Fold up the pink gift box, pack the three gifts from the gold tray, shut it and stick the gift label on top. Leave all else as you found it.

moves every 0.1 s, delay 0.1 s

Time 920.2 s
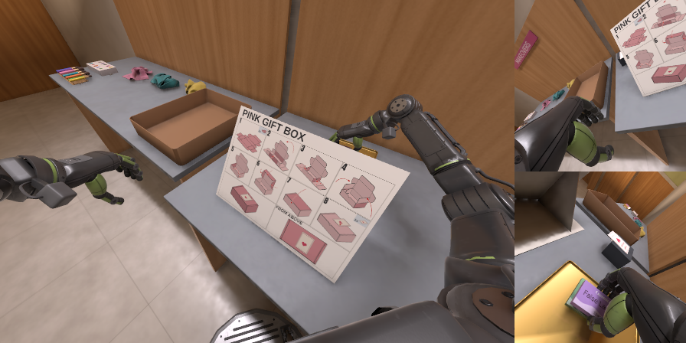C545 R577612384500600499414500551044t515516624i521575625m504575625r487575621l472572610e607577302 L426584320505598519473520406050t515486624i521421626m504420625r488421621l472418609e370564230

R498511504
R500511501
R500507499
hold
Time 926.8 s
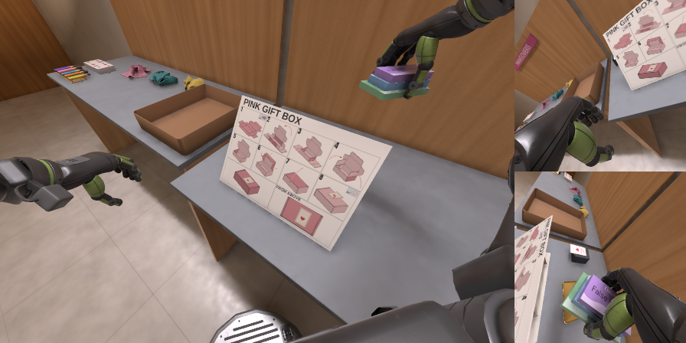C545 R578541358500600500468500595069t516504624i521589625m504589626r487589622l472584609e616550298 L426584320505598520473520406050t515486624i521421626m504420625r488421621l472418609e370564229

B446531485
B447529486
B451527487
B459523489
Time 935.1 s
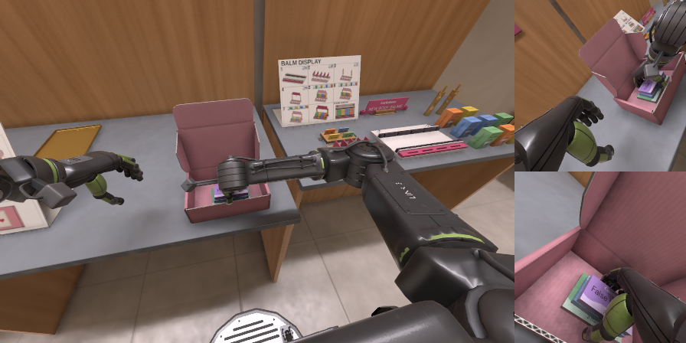C545 R479624344500600500477500597083t515497624i522595625m504595625r487595622l473593608e562570325 L426584320505598520473520406050t515486624i521421626m504420625r488421621l472418609e371564231

R502483500 L503502500502507498500t500510500i500490500m500490500r500490500l501493500
R501466499m500500501l500502499 L503504501504514496500
R501453498503499501500m500497500l500502499 L503505502504517496500l500497499
R502448499506497502500m500497500 L504506502504518496500r500498500l499497499
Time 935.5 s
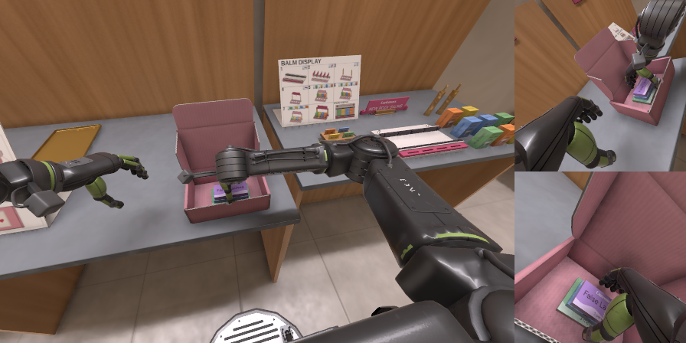C545 R479611344500600502477498597083t515498624i521595625m504597625r488596622l473594607e563564325 L428586321513597522458525413069t515495624i521411626m504411625r488411621l473411609e370564227

R504449500510494503500m500498500e509475501 L505506502505518496500l499497499
R505453500514492504500e515475500 L504506502505517496500
R505457500516492505500 L504506502504517496500
R504462499516493505500 L505507502504518496500
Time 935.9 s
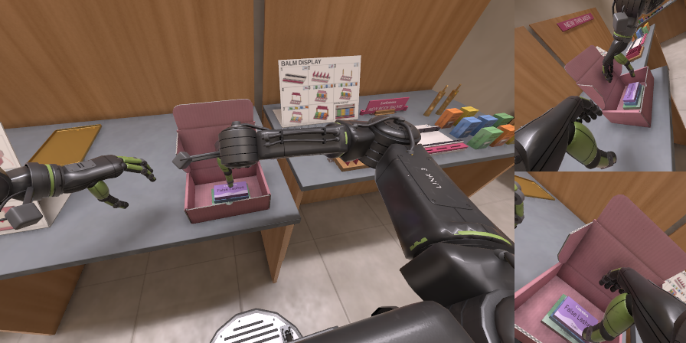C545 R480588345491597523467475591082t515498624i521595625m504596625r488596622l473594607e568554326 L430589322526594522437534431070t515496624i521411626m504411625r488410622l473410609e371567227

R502464500517495506500 L504505503505518496500
R502471500518496507500 L504507503504518496500
R501475500518498507500 L504507503504518496500
R501478500518499507500 L505507503504518496500
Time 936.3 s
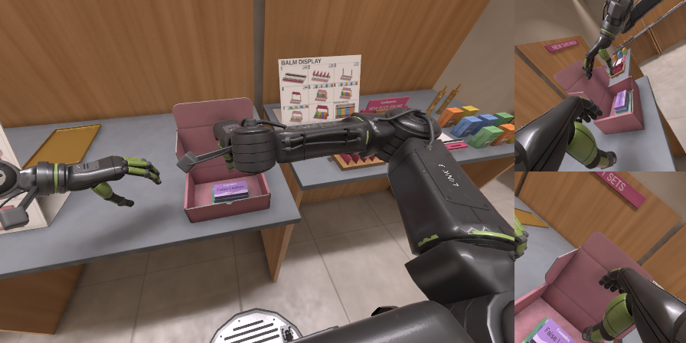C545 R480577346482588544466452581082t515498624i521595625m504595625r488596622l473594607e573552325 L431592324537591520425542449070t515496624i521411626m504411625r488410622l473410609e373574233

R501480500518500508500e502497499 L505507503504518496500
R501481500517500508500e502499500 L507509504504517496500e510514521
R501480500517500507500e500504500 L511514508504514497500
R500481501518500507500e501505501 L515519512503512498500
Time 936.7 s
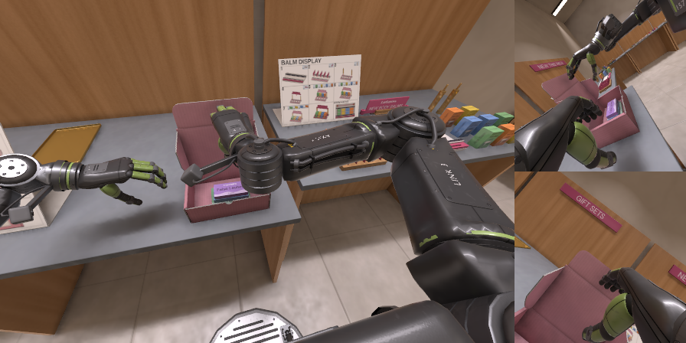C545 R480568347473570566473429565082t515498624i521595625m504595625r488596622l473594607e573552325 L435597326547587515417549472070t515496624i521411626m504411625r488410622l473410609e377581242

R499485505518500508500e500505500 L516522511501507499500e509509515
R498487510518500508500 L513518509e509511512
R496493518517500507500 L507516505
R494498525517500507500 L504515501
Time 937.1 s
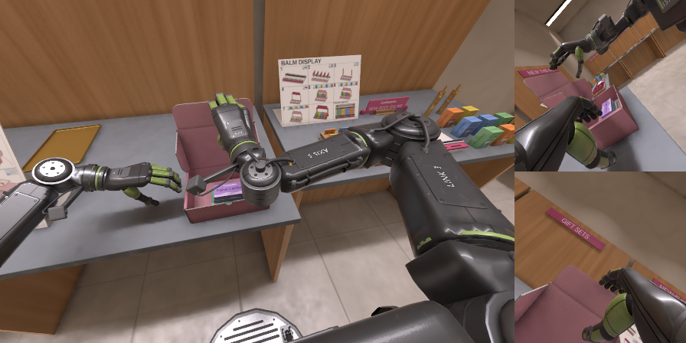C545 R478562355466544583483410541082t515498624i521595625m504595625r488596622l473594607e573555324 L440607330548587513416550478070t515496624i521411626m504411625r488410622l473410609e381586248

R494501528516500507500e497514500 L501513500
R495502524514500506500e494512500 L500512500
R498501514508500504500e496508500 L501507499
R500500504e498503500
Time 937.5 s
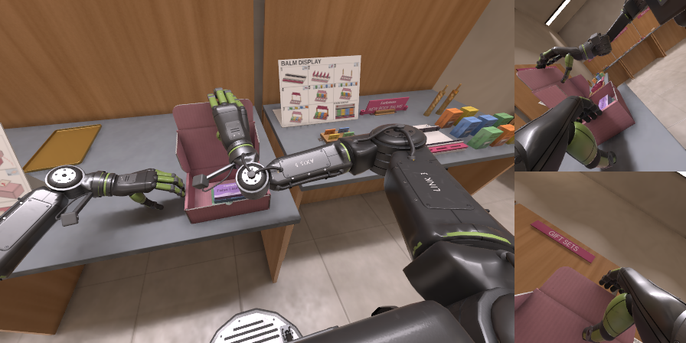C545 R475563363463528589489404526082t515498624i521595625m504595625r488596622l473594607e572561324 L440611330549586513417551478071t515496624i521409625m504411625r488410622l473410609e383588248

hold
L502502499
R502499500500500500500 Li500503500
Li500504500
R502500500 L502499499
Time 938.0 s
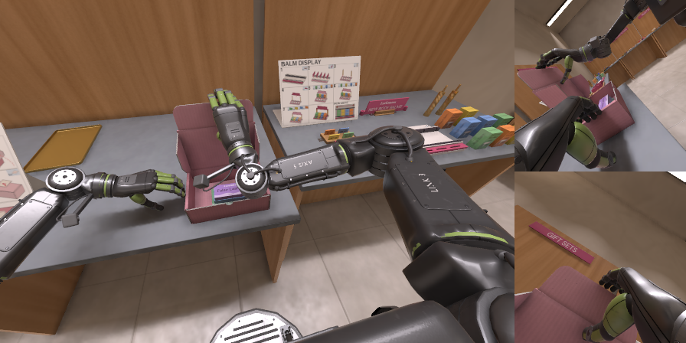C545 R475563363463528589490404526082t515498624i521595625m504595625r488596622l473594607e572561325 L440611330549586513417551478071t515496624i521409625m504411625r488410622l473410609e383588248

R502501500 L502494499i501505501
R502502501 L503492500
R502501500500499499500 L505494500i500501500
R502501500 L505499500i500498500
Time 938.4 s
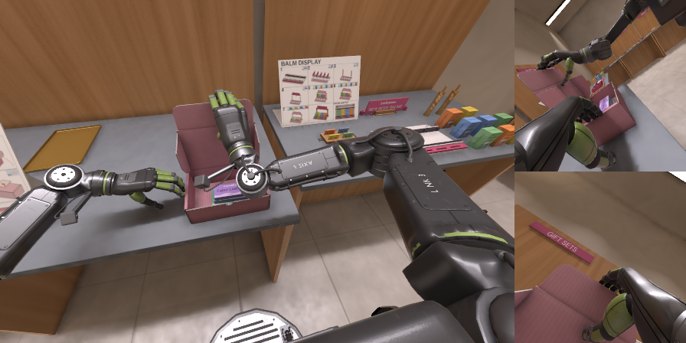C545 R475564364463528588488404526082t515498624i521595625m504595625r488596622l473594607e572561324 L441609330548587513416550478069t515496624i521413626m504411625r488410622l473410609e382588248

R502501500 L503505499
R502504501 L501507499
R501508500501500501500 L501508499
R500510502504500502500 L502508499m500503501
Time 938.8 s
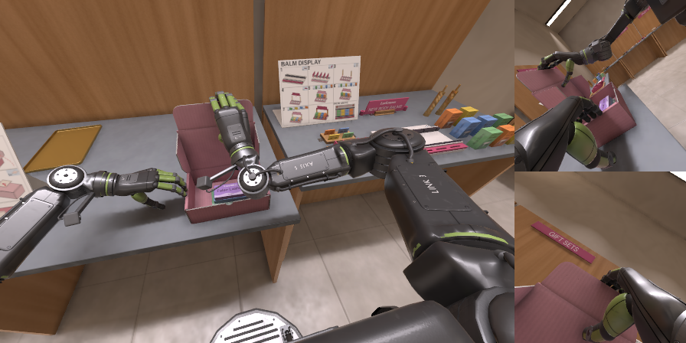C545 R476566364462526589489403524084t515498624i521598625m504595625r488596622l473596607e573563325 L441611331550586514417551478073t515496624i521409626m504407624r488410622l473410609e383589249

R500511504509500504500e493513500 Lm500504501
R500512504513500505500e490515500 Lm500505501
R499514504513500505500i500494501e488515500 Li499502500m500506501
R500517502508500504500i500492502l499499501
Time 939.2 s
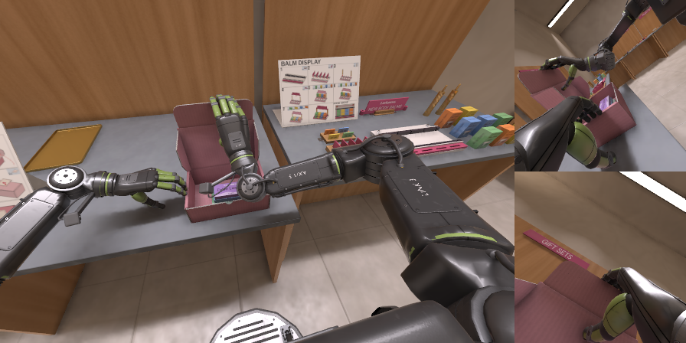C545 R475567366461507592496400506084t515499624i521601624m504596625r488597621l473599605e569567325 L441610331550585514418552478073t515496624i521409625m504407625r488410622l473410609e383589249

R501519500i500491502l499498501 Li500503500m500507502
R501520499497500500500i500488502l499496502 Lm500508502
R502519499494500498500i500486503m500498500r500496500l499495502
R502516498493500498500i500486502m500499500l499495502 L502507500m501509501
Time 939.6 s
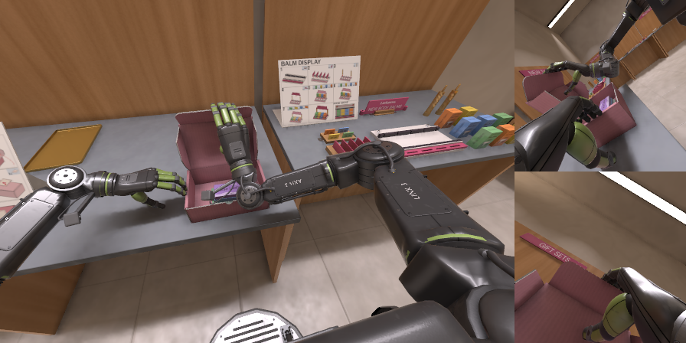C545 R475573365461510592495401509083t515498624i521598625m504595625r488596621l472597606e569570324 L441610331550585514418552478071t515496624i521411625m504408625r488410622l473410609e383589249

R503514496493500497500i500487502l499495502
R502511496494500498500r500501500l498499501
Rl499499501 Lm500510501
R501503501l500498501
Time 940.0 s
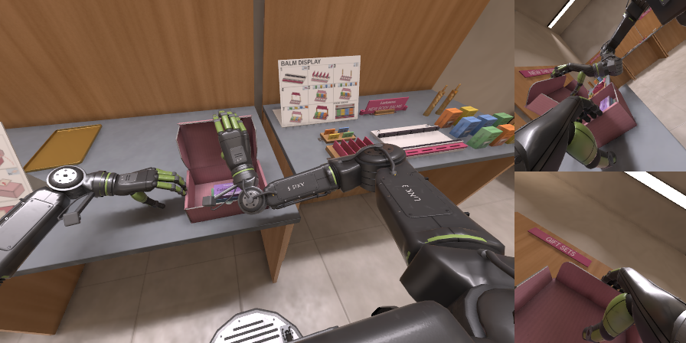C545 R476576363462516591493401515081t515498624i521593626m504595625r488596621l471596607e570571324 L441610331550585514418552478071t515496624i521411625m504408625r488410622l473410609e383589249

Rl501500500 Lm500511500
R501502501499500499500i500495501 Li499500500
Ri500496501 Li500499500
Ri500497501l501501499 Lm500511500
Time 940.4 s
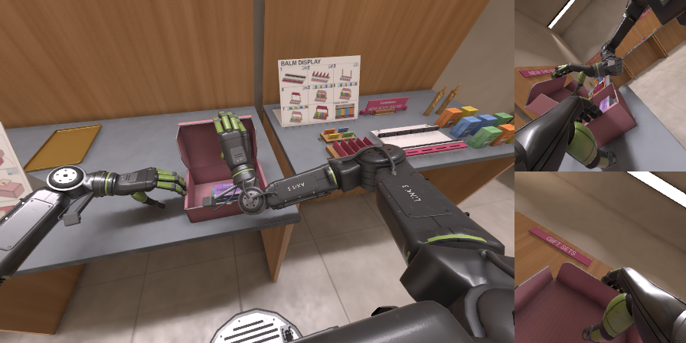C545 R476577363461517591493401515081t515498624i521593626m504595625r488596621l472596607e570571324 L441610331550585514418552478071t515496624i521411625m504409625r488410622l473410609e383589249

R502495499t500513500i500501500m500488500r500487500l501489502 Lm500511500
R505484494498500499500i500502499l500488502e506489501 Lm499512500
R506476488497500499500t500512500i500503499m500488500r500488500l500501500e507483502
R505473482t500511500m500488500r500488500l499506499
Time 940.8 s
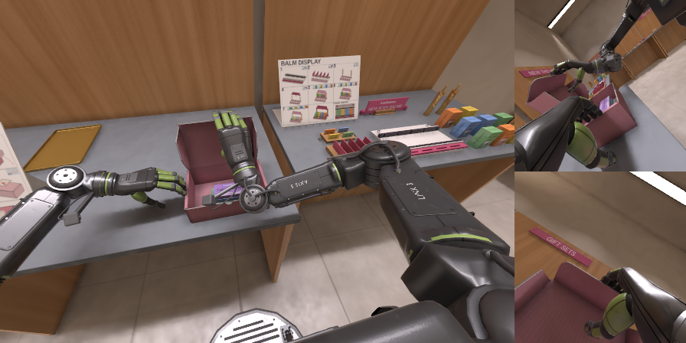C545 R477571360462519590492402517064t515510624i521595625m504583625r488583621l473589609e572567324 L441609331550585514418552478071t515496624i521411625m504409625r488410622l473410609e383589249

R501471476498500500500t499500500i500499500m500499500r500500501l499500500
R497467471499500500500t500508500i500492501m500499500r500501500l500501500 Lm500513500
R493462475t501520497i499484501m500497499r500502500l500496501e489481505
R490455487t500503500i500496500m500495500r500495500l500492501e487474505
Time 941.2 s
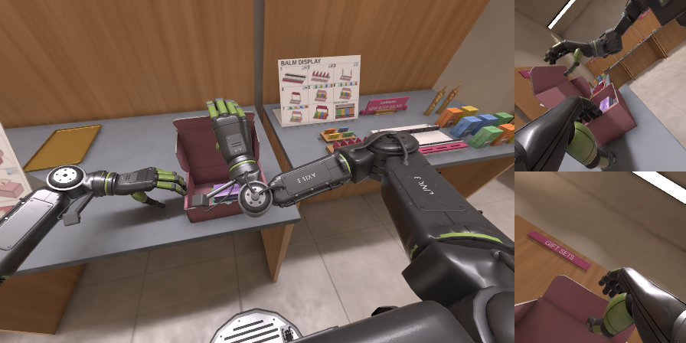C545 R475554349462521590492402519040t516525623i521584626m504577625r488581622l473591608e569561325 L441609331550585514418552478071t515496624i521411625m504409625r488410622l473410609e383589249

R488458504t499500500i500492499m500495500r500495500l500484501e489478503 Lm500513500
R486471521t499494501i500491499r500495500e493484502
R487484530i500489499m500498500r500497500l500496500e493491501
R489493529t501508499i500498500m500497500l500498500e495496501 Lm500514500
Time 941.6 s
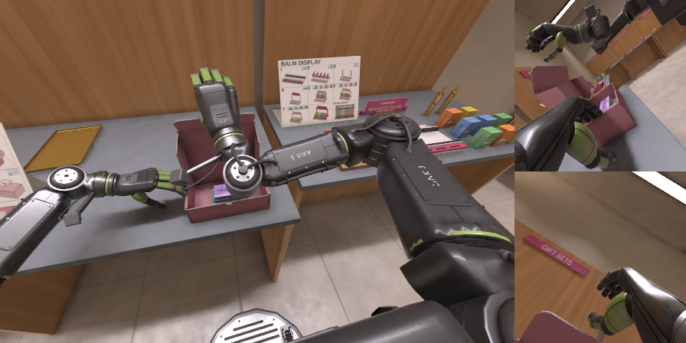C545 R469544358462521590491402519039t515521624i521575625m504574625r488575622l473578609e566554326 L441610331551585514418553478071t515496624i521411625m504409625r488410622l473410609e383589249

R494498520t502521495i500494499m500494498
R498500509t500503500i500498500m500499500r500499500
Rt499492501m500502500
hold
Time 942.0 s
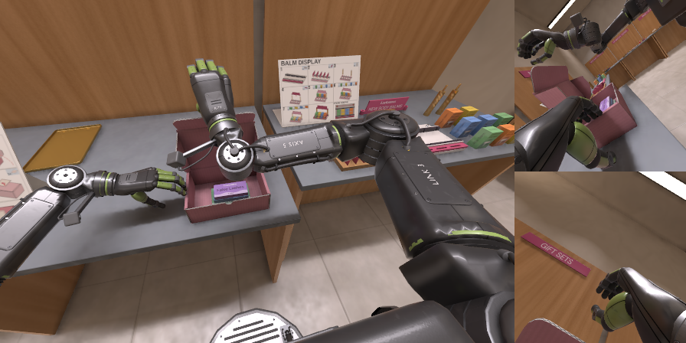C545 R467543362462521590491402519029t515528623i521573625m504571625r488574622l473576609e565554326 L441610331551585514418553479071t515496624i521411625m504410625r488410622l473410609e383589249

Lm499515500
hold
hold
R503500500
hold
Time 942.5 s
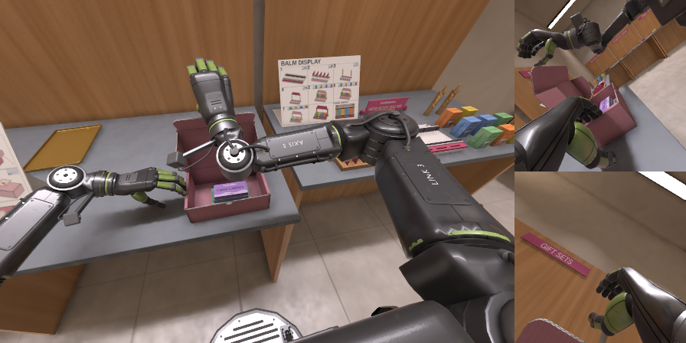C545 R468544362462521590492402519037t514521624i521573625m504573625r488574622l473576609e565554326 L441609331551585514418553479070t515496624i521411625m504410625r488410622l473410609e383589249

hold
hold
R502503492507500503500 L501513499
R503507484514500506500 L501516499m500515499
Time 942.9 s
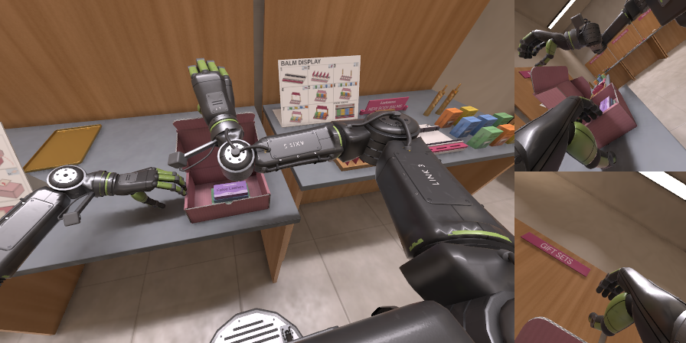C545 R468543361462519590492402518037t514521624i521573625m504573625r488574622l473576609e565555326 L441609331551585514418553479070t515496624i521411625m504410625r488410622l473410609e383589249

R503511486513500506500e494514500 L501517499
R502513494508500504500
R500516500504500502500
R500518503 Lm500518500
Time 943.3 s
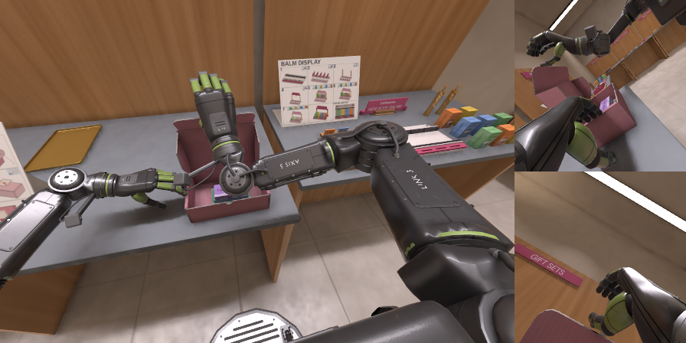C545 R469549356461501592500400501035t514523624i521573625m504573625r488574622l473576609e563561327 L441610331552584515418554479072t515496624i521410625m504408625r488410622l473410609e383590249

R499520506t501497501 Li500501500m500519500
R499521507t501496501
R499522507t501495501e497509499
R499521507t502494501e497508499 Li500501500m501520500
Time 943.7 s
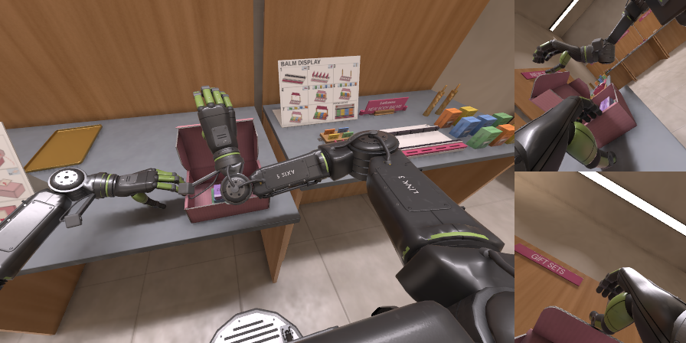C545 R468557358461501592500400501035t514524624i521573625m504573625r488574622l473576609e562566326 L441610331552584516419554479072t515496624i521410625m504408625r488410622l473410609e383590249

R499520507497500499500e498507499
R499518506495500497500t502494500
R499512505490500495500t501494500 Li500502500m500521500
R500506504485501494500
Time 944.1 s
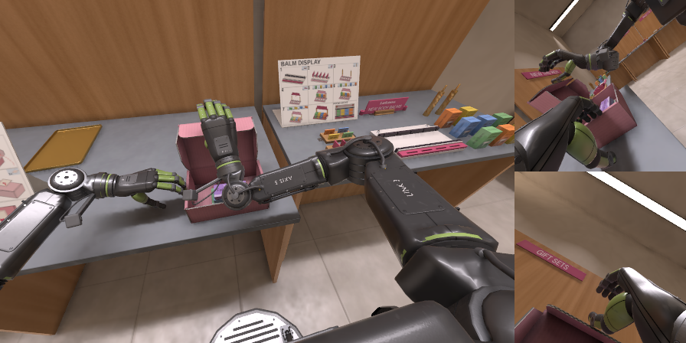C545 R468564360461507592497400506037t516521625i521573625m504573625r488574622l473576609e562568326 L441610331552584516419554479072t515496624i521410625m504408625r488410622l473410609e383590249

R500502503483501493500t500495500e503490501 Lm500522500
R500502502483500493500 Li499501500
R500502502483500493500
R499503503482500493500t499494501e503487502 Li500499500m500522499
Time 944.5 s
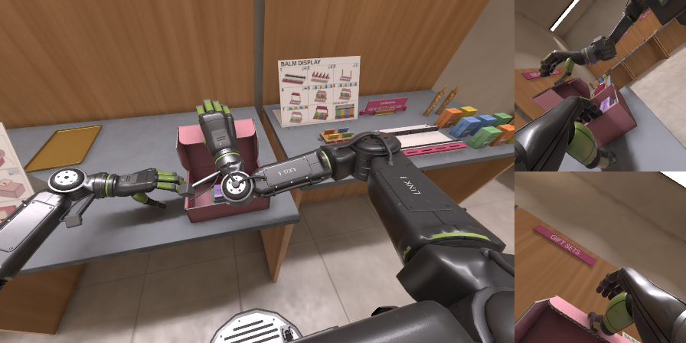C545 R468566360464533587487406530036t517522624i521573625m504573625r488574622l473576609e564564326 L441610332552584516419554479071t515496624i521412625m504409625r488410622l473410609e383590249

R499504503482500493500 Lm500523499
R500504502483500493500t498492501
R500504501483500492500t498489501e500484501
R500505500482500492500t498488501
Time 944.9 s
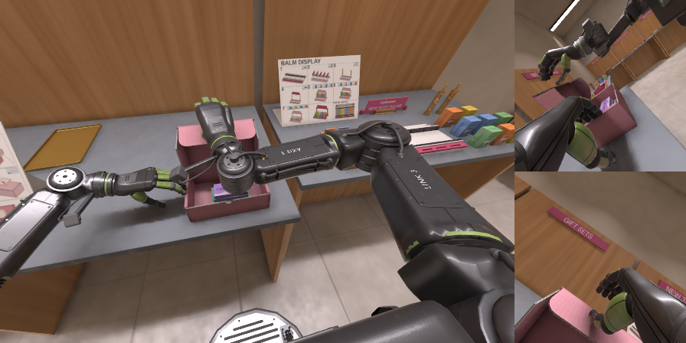C545 R467567360469561573476420556033t516525624i521573625m504573625r488574622l473576609e564557327 L441609332552584516419554479071t515496624i521411625m504409625r488410622l473410609e383589249

R501505500482500493500t498487501 Lm501523498
R501506500483500493500t498487501
R500506501483500492500
R500506501483500492500t498490501 Lm500524498
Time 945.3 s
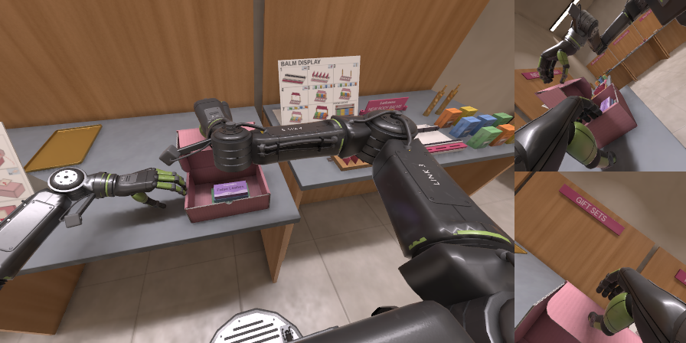C545 R467569358477580555468441574040t515518624i521573625m504573625r488574622l473576609e563552327 L441610332552584516419554479071t515496624i521411625m504410625r488410622l473410609e383590249

R500505500483500493500
R500504500483501493500t499496500e492487500
R500504500483501493500t500499500
R500504500483500493500t500502500
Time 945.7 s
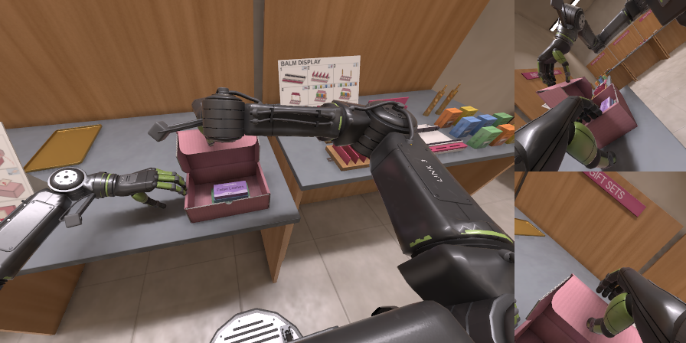C545 R468571356486593535464462585046t514513625i521573625m504573625r488574622l473576609e559547327 L441610331552584516419554479071t515496624i521411625m504410625r488410622l473410609e383590249

R500504500483500493500t501503500
R500505499484500494500
R502508495487500495500t502513498i500494499m500497499
R503512490491500496500t503522496i500489498m500495499
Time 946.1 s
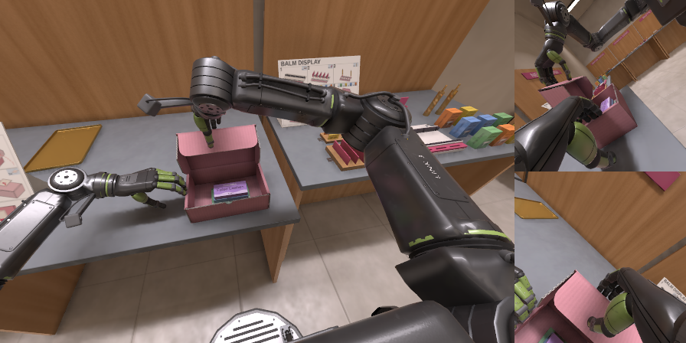C545 R468573354495599511461488592043t514515625i521574625m504573625r488574622l473576609e555546327 L441610331552584516419554479071t515496624i521411625m504410625r488410622l473410609e383590249

R504514486494500497500t503523495i500489498m500494499r500494500l500494500
R504516483496500499500t502515497r500492500l500492500 Lm501524497
R505518483t500504500i500494500m500498501r500492500l500492500
R505521483501500500500t499501500i500496500
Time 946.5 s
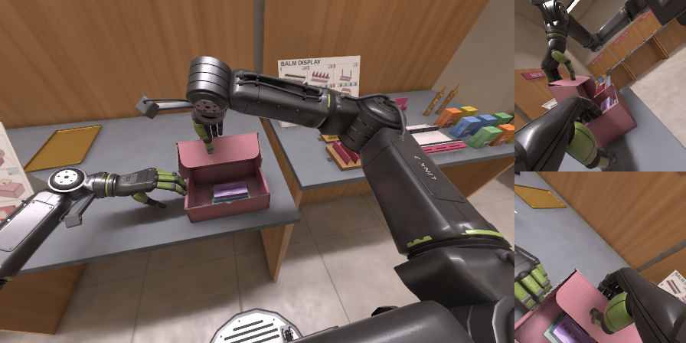C545 R469578347498600503461497592025t516528623i521568624m504567624r488568622l473570609e556548327 L441610332552584516419554479071t515496624i521411625m504410625r488410622l473410609e383590249

R505522483506500502500t499499501i500498501m500500501 Lm500524498
R506522483511500504500t498500500i500500501m500501500e511509500
R506522484514500505500t498500500i500501501e509511500
R506521486516500506500t498500499i500501500m500502500e507515500 L500516499e501501501
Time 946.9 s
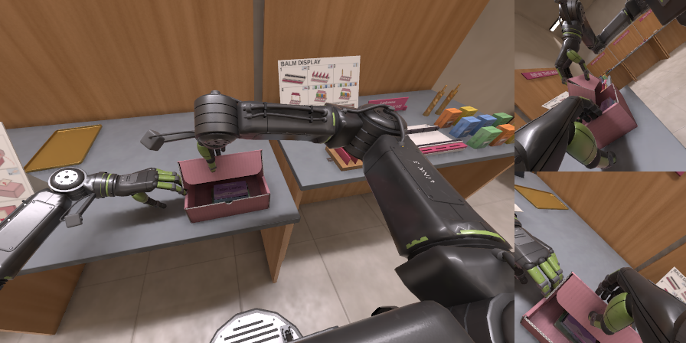C545 R471586339493598517462481590031t516522624i521568625m504568625r488565622l473567609e559552328 L441610332552584516419554479070t515496624i521411625m503410625r488410622l473410609e383590249

R506522488517500507500t498500500i500501500e505518500 Le500499501
R505522490517500508500e503520499
R505522491517500508500t498501500e498520498
R505522492518500507500e496521498
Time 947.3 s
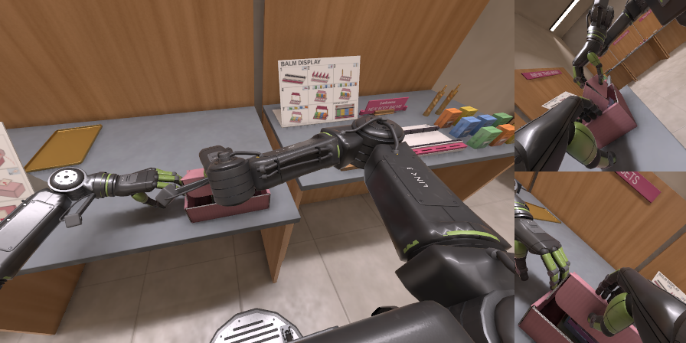C545 R473595334483589541465455582035t516519624i521570625m504569625r488565622l473567609e560560327 L441610332552584516419554479070t515496624i521411625m503410625r488410622l473410609e383589249

R504522494517500507500t499502500e496521498 Lm501525497
R503521495516500507500e495520498
R502513497510500505500t499502500
R501505500 Lm501525498
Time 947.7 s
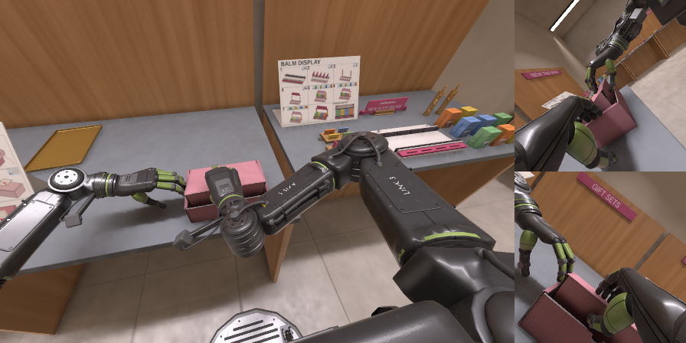C545 R474602331476577559470436571036t516519624i521570625m504569625r488565622l473567609e557568326 L441610332552584516419554479070t515496624i521411625m504410625r488410622l473410609e383589249

Ri501500500
hold
Rt499501500i500500499 Lm501524498
R501501502494500498500t499500500i499500500
R500500502487500495500t500499500i499501500m500501500r500501500l500501500
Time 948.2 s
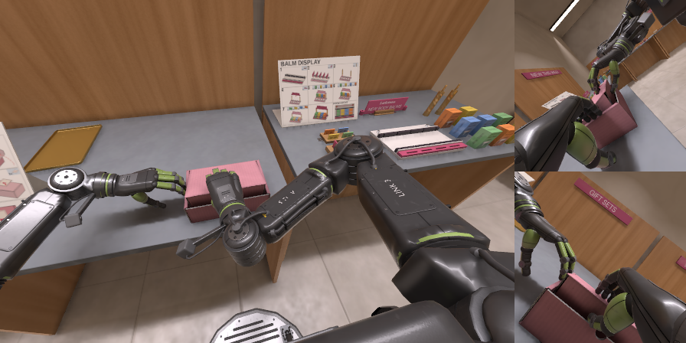C545 R474602331476578558470437572035t516520624i521571625m504570625r488566622l473567609e557567326 L441610332552584516419554479070t515496624i521411625m504411625r488410622l473410609e383589249

R500499501484500493500t500496500i500503500m500503500r500503500l500504500
R500499500483499493500t500495500i500505500m500505500r500506500l500506500e504491501 L500514498
R500500500482499494500 L496506497
R500502500482500494500r500503500 L492496496497499505500
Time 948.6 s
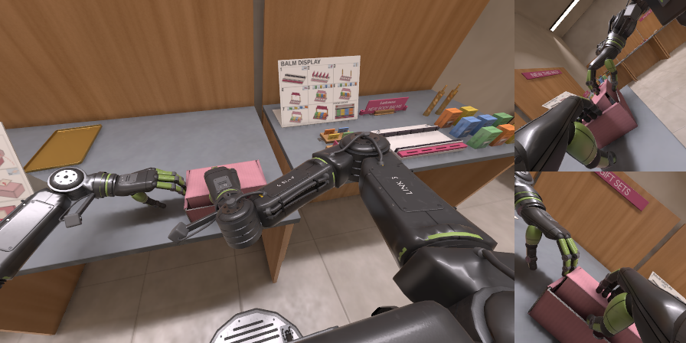C545 R474602330486593535464462585045t516515625i521575625m504575625r488571622l473572609e559564326 L440610331551585515418553479068t515496624i521411625m504415626r488410622l473410609e382589248

R500501499483500493500t500499499 L487485494497495505500m501514498
R501500497484500493500t500501500e499492501 L486473491498491505500m500487501
R501501496484500493500 L485470487497488506500m499483502
R501503497484500494500 L485471486497486506500m499483501
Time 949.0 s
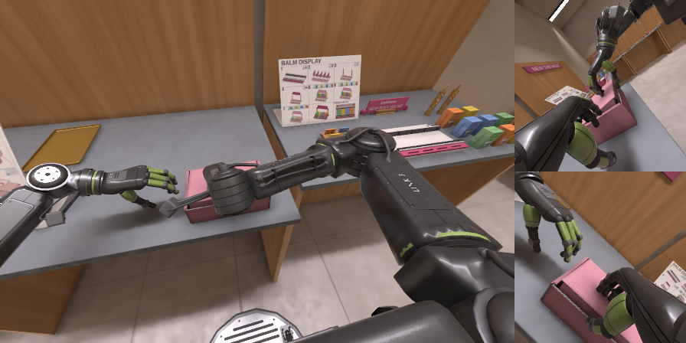C545 R474603328496599511461489592047t516514624i521577625m504576625r488571622l473573609e559561326 L434601327543589517418546466065t515496624i521410625m505421625r488410622l473410609e377582240

R501507498485500495500 L486472487498486505500
R501510499488500496500i500498500 L486473488498486504500
R501508499494500497500 L488477490498488504500m500498500
L491482492498491503500
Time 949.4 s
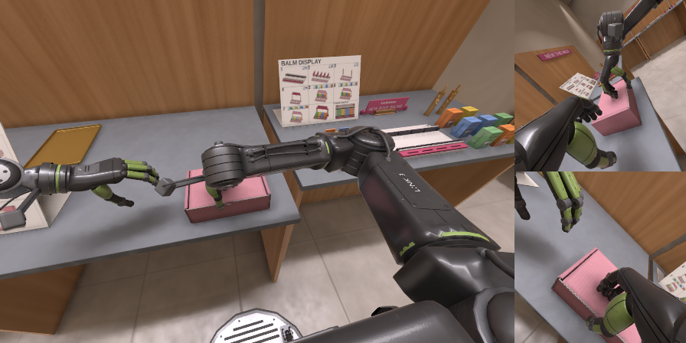C545 R474605328502600495461506592046t516515625i520577625m504576625r488571622l473573609e558562326 L427591322533592522424539448070t515496624i521410625m504411625r488410622l473410609e372572231

L495489496499495502500
R502505499i501498500
hold
Ri501498501
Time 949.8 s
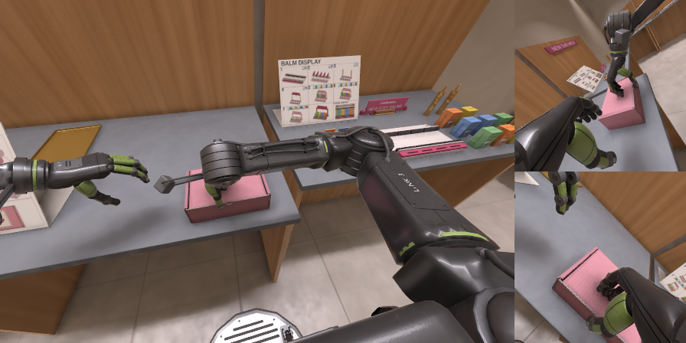C545 R474605328502600495461505592046t516515625i521576625m504576625r488571622l473573609e558562326 L425588322530593523426538445070t515496624i521410625m504411625r488410622l473410609e371570229

hold
hold
hold
L502500500
hold
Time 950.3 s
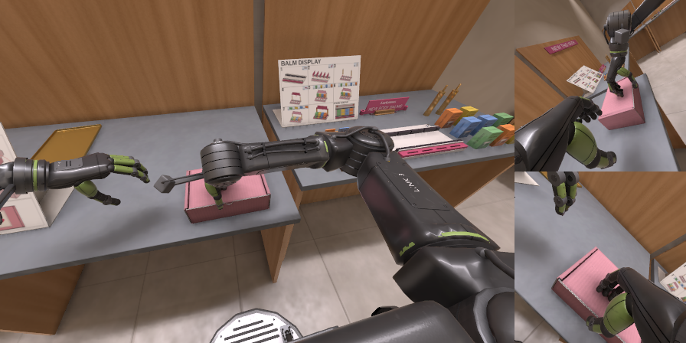C545 R474605328502600495462505592046t516515625i521576626m504576625r488571622l473573609e558562326 L425588322530593523426538445070t515496624i521410625m504411625r488410622l473410609e371570229

hold
hold
R502491498t499506500i500496500m500497501r500501500l500502500 L489490503501498499500t500488500i500513500m500512500r500512500l500511500
R503477498499499499500 L477481507502495498500
R510467501500497500500t499504499i500497499m501500500e510480501 L468474510503493498500t500489500i500512500m500512500r500512500l500511500e498491498
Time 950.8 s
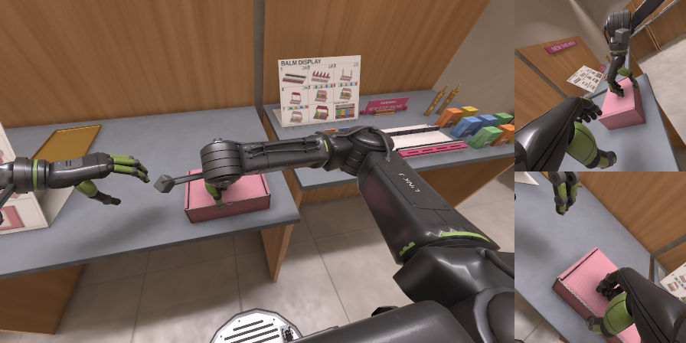C545 R475601327503600494461506592039t516519625i521573626m504574626r488572622l473574609e558560326 L420585323531592525428540443053t515488625i521420625m504420625r488419622l473419610e371569228

R521468504500493501500t500510498i500495498m500497499 L464472511503493498500t500490500i500512500m500512500r500512500l500510500e498490500
R535476508501489501500t500502500i500501500m500499500 L462470512503493497500t500491500i500511500m500511500r500511500l500510500
R545485511502485501500i500502500 L462470513504493497500t500490500i500505500m500505500r500505500l500504500
R549490512502483502500 L462470513504492498500t500497500i500503500m500504500r500504500l500503500
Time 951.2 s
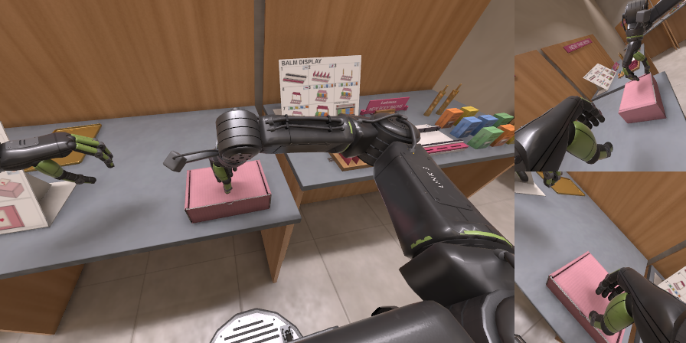C545 R488590331502600496447505585034t515523624i521572625m504572625r488572622l473575609e576555324 L404572329532589532436546438029t515477625i521432625m504432625r488431622l473429609e371566230

R550491512502483502500 L461470513503492498500t500496500
R550491512502483502500t500499500 L461470512503492497500t500496499i500504500
R549491512501484502500 L461471512504493497500t500499500i500501500
R549490513502484501500e549497465 L461471512504493498500t500499500
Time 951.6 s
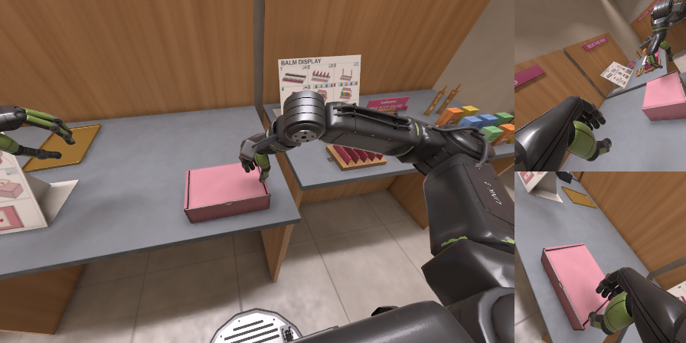C545 R506587336500600499429501571036t515522624i521573625m504572626r488572622l473575609e601557312 L388561334532586539445551434023t515473624i521434625m504434625r488433622l473431609e371564236

R550491513502483501500 L461471513503492498500
R549491513502483501500 L462471512503492497500
R546492512502484502500 L465473511503493497500
R538493510502487501500 L470478510503494498500
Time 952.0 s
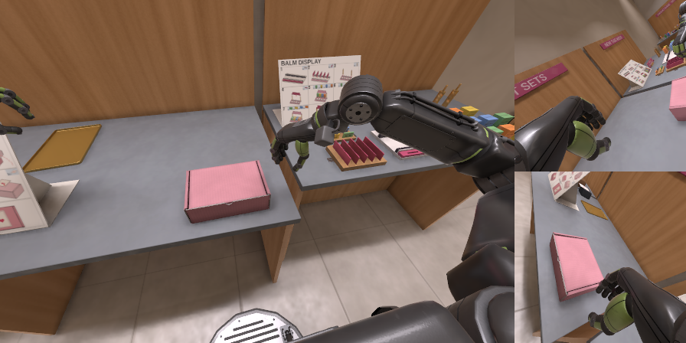C545 R530584343497600501413497549036t515521624i521573625m504572626r488572622l473575609e617556297 L369547341531582548456557431024t515473624i521434625m504434625r488433622l473431609e373558247

R528495507501491501500 L478484507502495499500
R515497503500495500500 L489491503501497500500
L497496500
hold
